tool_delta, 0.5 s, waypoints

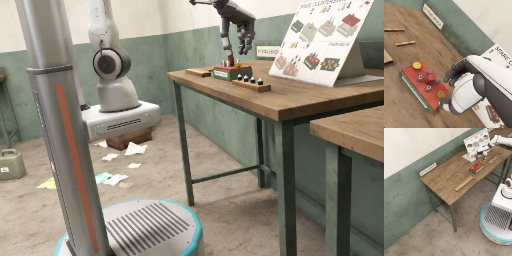R 169 83 1317, 1 100 2, 79 -2 61, 49, tips 21 31 176, 34 101 178, 8 101 178, -14 57 94, -30 55 84. Base. Camera 1058, -3 28 96, 99 11 0

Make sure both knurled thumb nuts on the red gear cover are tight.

R495498518500499497499t499501500i500500500m500500500r500500500l500500500 B500500500
